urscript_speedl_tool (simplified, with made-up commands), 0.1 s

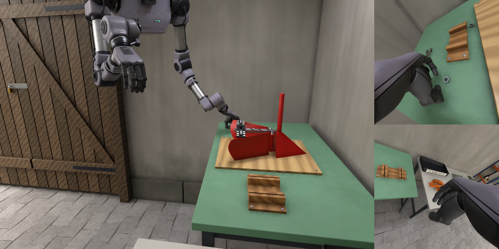R -173 121 839, 0 100 0, 62 0 -78, 27, tips 15 26 125, 22 68 126, 5 68 125, -13 68 121, -33 69 109. L 274 497 1520, 0 100 0, -92 0 -38, 14, tips 15 -26 108, 23 -67 109, 5 -43 74, -11 -40 66, -27 -37 59. Base. Camera 516, -1 29 96, 100 3 0

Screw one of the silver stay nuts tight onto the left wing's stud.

right: speedl(in_tool([0.000, 0.000, 0.000, 0.00, 0.00, 0.00]), a=5)
right: rq_move(182)
right: set_thumb([0.000, 0.000, 0.000])
right: set_index([0.000, 0.000, 0.000])
right: set_middle([0.000, 0.000, 0.000])
right: set_ring([0.000, 0.000, 0.000])
right: set_little([0.000, 0.000, 0.000])
left: speedl(in_tool([0.020, -0.011, 0.021, 0.00, 0.00, 0.17]), a=5)
left: rq_move(216)
left: set_thumb([0.000, 0.000, 0.000])
left: set_index([0.000, 0.000, 0.000])
left: set_middle([0.000, 0.000, 0.000])
left: set_ring([0.000, 0.000, 0.000])
left: set_little([0.000, 0.000, 0.000])
set_base([0.000, 0.000, 0.00])
